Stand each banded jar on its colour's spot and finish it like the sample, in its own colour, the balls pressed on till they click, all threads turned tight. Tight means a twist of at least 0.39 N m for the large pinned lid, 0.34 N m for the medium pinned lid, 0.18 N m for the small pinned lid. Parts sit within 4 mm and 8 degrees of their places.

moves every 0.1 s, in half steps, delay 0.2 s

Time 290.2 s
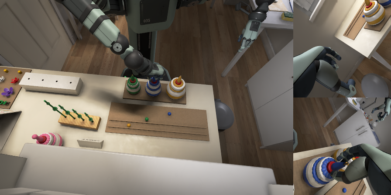C562 R515649356502600497593499537026t513520604i520559605m505558605r491534554e440562376 L615629391500600500526500597038t513495595i513426596m505463562r492466555e633601472

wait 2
R498468502
R501442496t500499500i500501500m500501500
R514460474
R527496451
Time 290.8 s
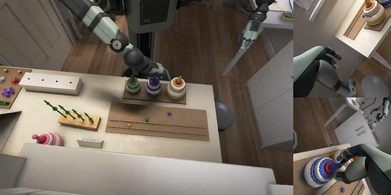C562 R515644356502600497593499537026t513520604i520559605m505559605r491534555e440561377 L615629391500600500526500597038t513495595i513426596m505463562r492466555e633601472

R537530436502500500500
R540552431
R540562431
R539562433500500500500
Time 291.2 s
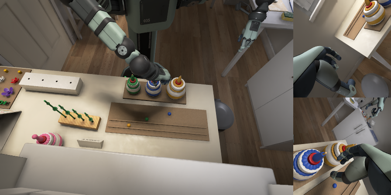C562 R522646344501600498593499537028t513519604i520560605m505560605r491534555e446563374 L615629391500600500526500597038t513495595i513426596m505463562r492466555e633601472

R539562437
R536560440
R529548451
R520534465
